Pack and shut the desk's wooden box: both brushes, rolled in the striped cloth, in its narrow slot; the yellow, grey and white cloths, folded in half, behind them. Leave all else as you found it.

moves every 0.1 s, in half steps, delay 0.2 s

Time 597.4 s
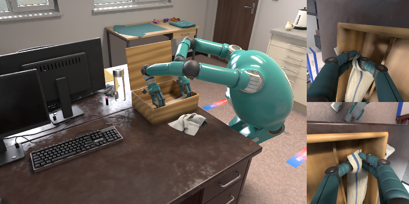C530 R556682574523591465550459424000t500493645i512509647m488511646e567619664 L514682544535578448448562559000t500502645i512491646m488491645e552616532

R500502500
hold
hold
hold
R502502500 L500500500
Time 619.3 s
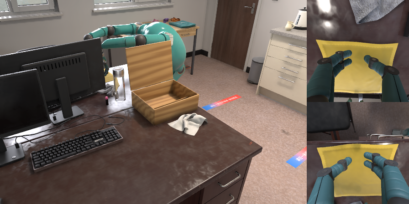C530 R373686716500600500582500557029t500476646i512522647m488522647e405628783 L404687674500600500418500443029t500524646i512478647m488477647e478621679

R498524500500498500500 L500526500
R498522500t500499500i500501500m500501500 L500524500500498500500t500501500i500499500m500499500
R498518500 L500518500
R500510500 L500510500
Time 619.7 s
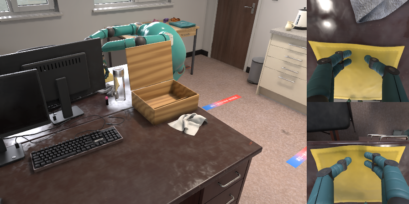C530 R373692716500600500581500558030t500476646i512523647m488523647e405631783 L404693673500600500418500442031t500524646i512477647m488477647e477624678

R500504500
L502502500
hold
hold
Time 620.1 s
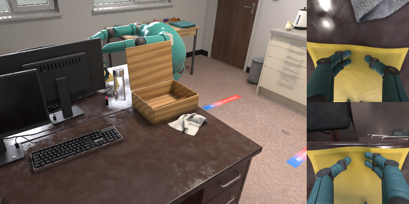C530 R373695716500600500581500558032t500475646i512524647m488524647e405633783 L404695673500600500419500442032t500525646i512476647m488476647e477625678

hold
R500504500 L500502500
R500506500 L500506500
R500508500 L498508500
R500508500 L498506500
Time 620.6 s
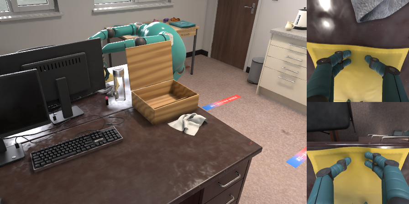C530 R373695716500600500581500558032t500475646i512524647m488524647e405633783 L404696673500600500419500442032t500525646i512476647m488476647e477625678

R500506500 L500506500
R502506500 L500508500
R500508500 L500508500
R500508500t500500499 L500508498
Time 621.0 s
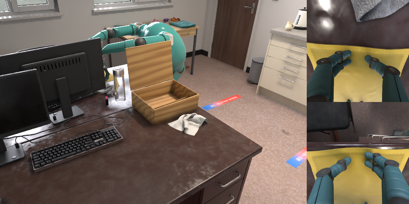C530 R373696716500600500581500558032t500475646i512524647m488524647e405634783 L404697673500600500419500442032t500525646i512476647m488476647e477626678

hold
Rm500501500
Ri500501500
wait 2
R500508500t500504500i500495500m500496500 Lt500495500i500505500m500504500
hold
Rm500496500 Lt500495500m500504500
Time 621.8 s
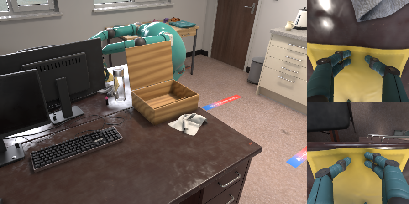C530 R373697716500600500581500558032t500475645i512524646m488523646e405634783 L404697673500600500419500442032t500525646i512476646m488476646e477626678

Rt500504500i500496500m500496500 Lt500495500i500505500m500504500
Ri500496500m500496500 Lt500495500m500504500
Rt500504500i500496500m500496500 Lt500495500i500504501m500504501
Rt500504500i500496500m500496500 Lt500495500i500504501m500504501
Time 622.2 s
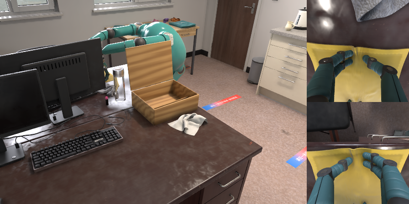C530 R373697716500600500581500558023t500479645i512519646m488519646e405634783 L404697673500600500419500442021t500519646i512482646m488481646e477626678

R498510498i500496500m500496500 Lt500495500i500505500m500504500
Rt500504500i500496500m500496500 Lt500495500i500506500m500505500
R500508500t500504501i500496501m500496501 L500508498t500494500i500506500m500505500
Ri500496501 Lt500494500i500505500m500505500
